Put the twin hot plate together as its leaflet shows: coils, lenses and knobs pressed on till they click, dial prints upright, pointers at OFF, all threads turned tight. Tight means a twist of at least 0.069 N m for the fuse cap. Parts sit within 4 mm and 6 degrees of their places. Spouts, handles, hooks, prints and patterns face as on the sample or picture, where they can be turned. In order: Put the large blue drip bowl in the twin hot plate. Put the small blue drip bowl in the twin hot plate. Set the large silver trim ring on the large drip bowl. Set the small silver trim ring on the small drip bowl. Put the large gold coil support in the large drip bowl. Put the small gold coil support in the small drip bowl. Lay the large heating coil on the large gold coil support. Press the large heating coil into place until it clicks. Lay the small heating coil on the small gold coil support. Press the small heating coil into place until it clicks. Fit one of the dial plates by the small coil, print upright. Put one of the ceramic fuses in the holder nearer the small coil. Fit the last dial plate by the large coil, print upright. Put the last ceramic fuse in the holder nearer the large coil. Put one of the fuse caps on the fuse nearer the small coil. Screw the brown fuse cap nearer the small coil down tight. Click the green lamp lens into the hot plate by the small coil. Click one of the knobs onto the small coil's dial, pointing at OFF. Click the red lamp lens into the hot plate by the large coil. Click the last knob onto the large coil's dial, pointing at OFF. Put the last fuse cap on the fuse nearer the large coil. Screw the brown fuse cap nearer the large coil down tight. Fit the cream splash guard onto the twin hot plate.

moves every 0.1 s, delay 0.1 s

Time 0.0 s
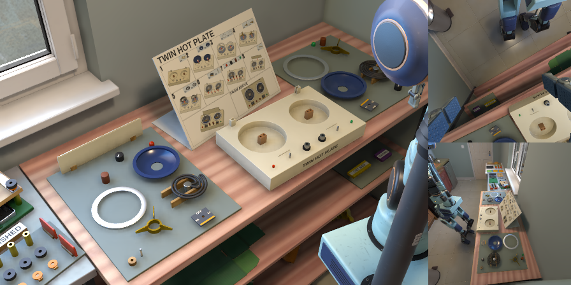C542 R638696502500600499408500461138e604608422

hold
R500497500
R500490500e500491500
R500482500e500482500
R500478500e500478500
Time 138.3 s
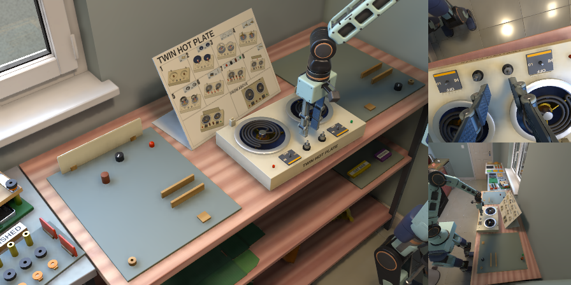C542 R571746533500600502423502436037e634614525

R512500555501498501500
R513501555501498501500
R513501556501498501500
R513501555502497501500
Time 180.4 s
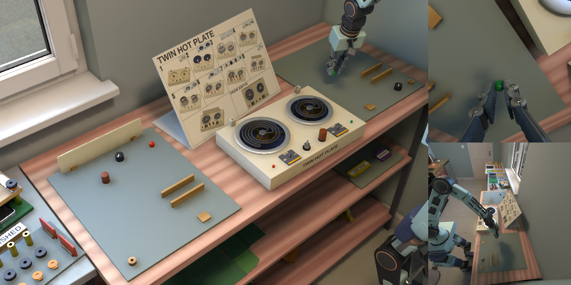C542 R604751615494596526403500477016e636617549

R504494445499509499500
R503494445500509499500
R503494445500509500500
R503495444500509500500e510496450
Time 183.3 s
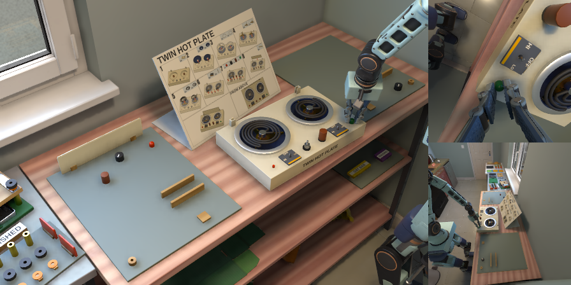C542 R608755556503596528401500511016e639615499

R500503500
R500499500
R500498500
hold
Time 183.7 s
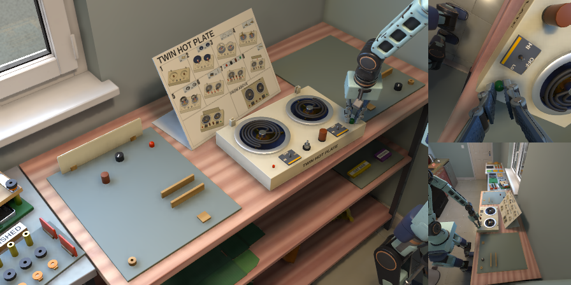C542 R608755556503596527401500511016e639615499

hold
R500498500500500500510
R500498500500500500507
hold
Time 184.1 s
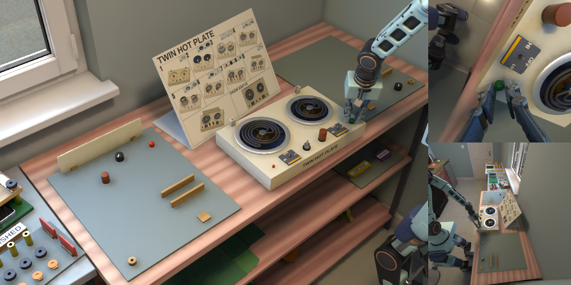C542 R608754556503596527401500511022e639615499

hold
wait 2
R501491501500499500518
R504483505500497500500
R514486515498491500500
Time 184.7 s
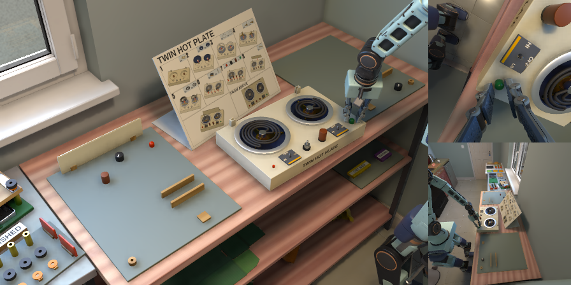C542 R608753556503596527401500510024e641614499

R523495526497485499500
R527499533496482499500
R528499533496482500500
R528499532496482500500
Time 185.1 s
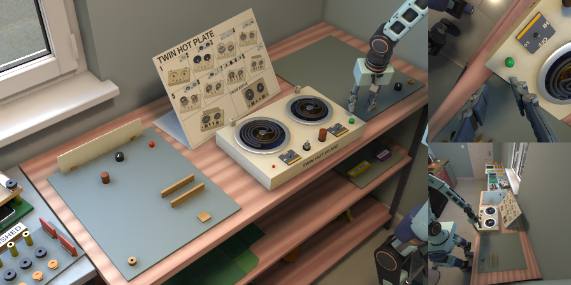C542 R616749566499597523400501491041e648606514

R528499531497482499500
R527500531497482498500
R527500531497483498500
R528500533497483498500
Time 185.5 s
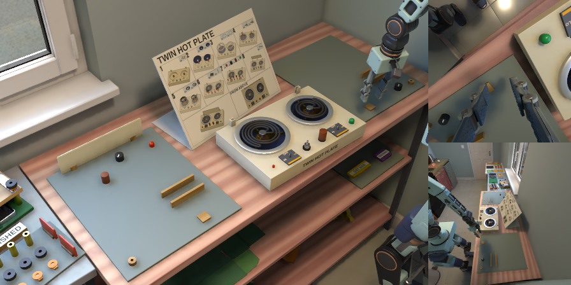C542 R628749579494599516406500465041e657602533

R529500533497482498500
R529500533497481497500
R529500533497481497500e505504523
R529500533497482497500
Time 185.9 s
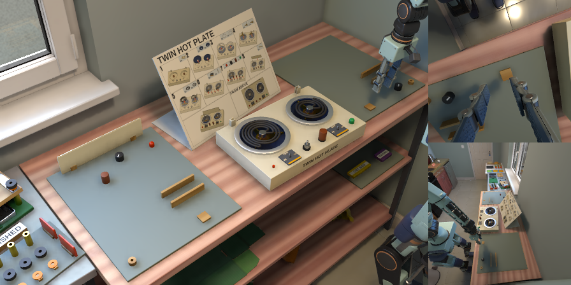C542 R640748592494599508419500441041e663602546

R529500533498482497500
R529500532498481496500
R528500532498481496500
R528502532499482496500
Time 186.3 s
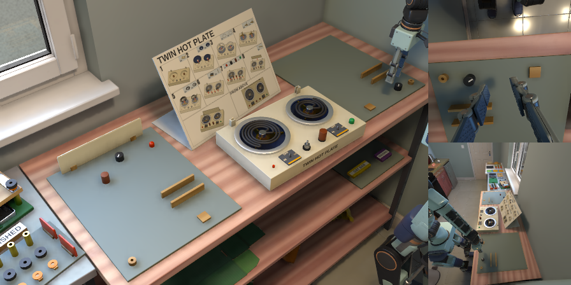C542 R651748604496600503436499423041e665605556

R526506529499484497500
R517512519500489498500
R507517508
R501513501501499499500
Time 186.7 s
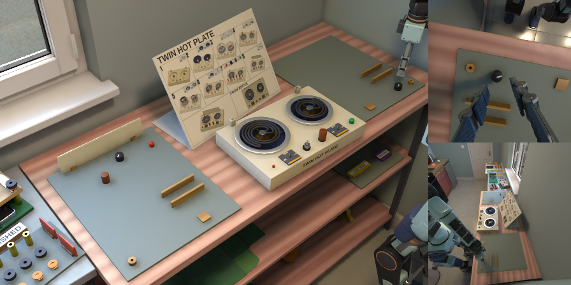C542 R663750617500600499457499410041e667609567

hold
R500500500500500500500
hold
R500501500
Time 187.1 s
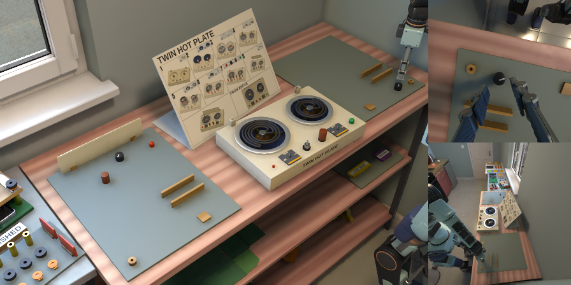C542 R664754618500600500459500409041e666611569

R500507500
R500515500
R500521501
R500524501
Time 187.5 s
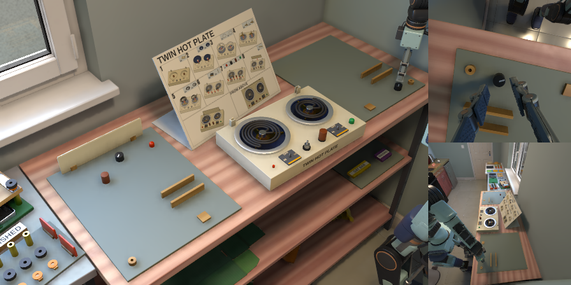C542 R664758618500600500459500409041e666612572

R500521500
R499515500
R500508500
hold
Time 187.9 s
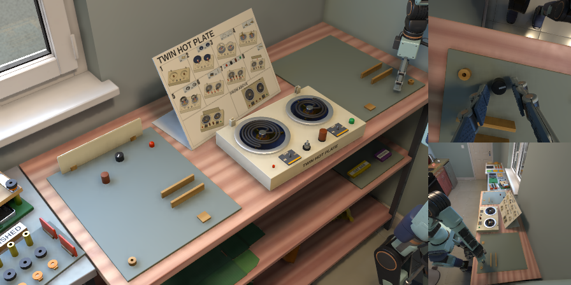C542 R663766618500600499459500409041e665617578

hold
hold
R500500500500500500460
hold
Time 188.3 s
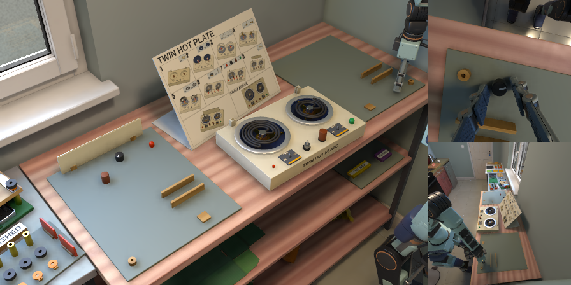C542 R664767618500600500459500409041e665618579

hold
hold
hold
hold
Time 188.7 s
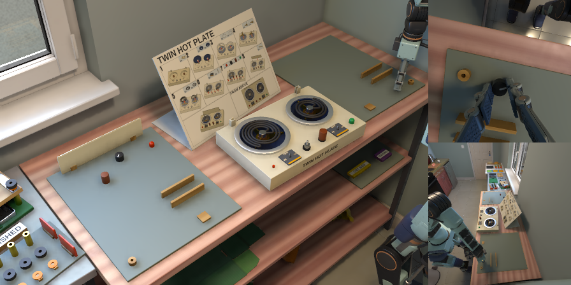C542 R664767618500600500459500409026e665618579

R500497500
R500490500
R500480500
R500467500
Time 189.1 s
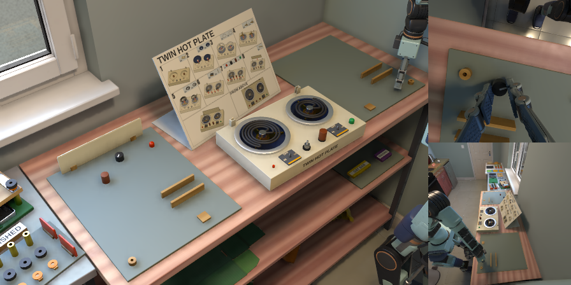C542 R664764618500600500459500409025e665617577

R500457500
R500451500
R500454500
R500464500
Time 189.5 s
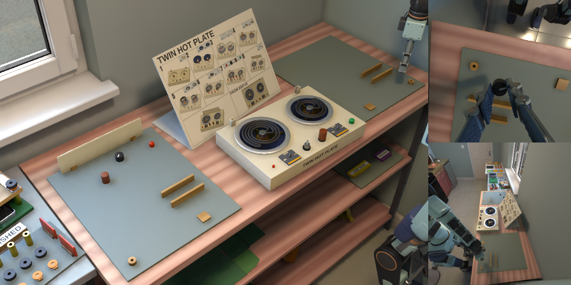C542 R663745618500600500459500409025e668608564

R500477500
R500490500
hold
hold
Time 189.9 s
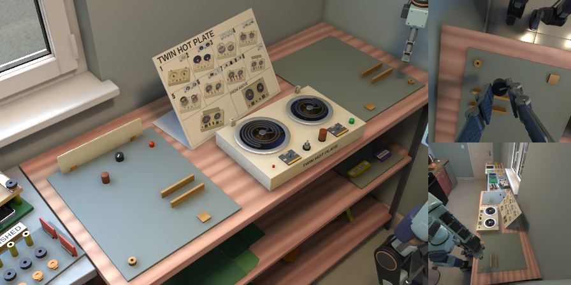C542 R663737618500600500459500409025e671604557

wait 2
B500502500
B500504500
B500506500
B500508500
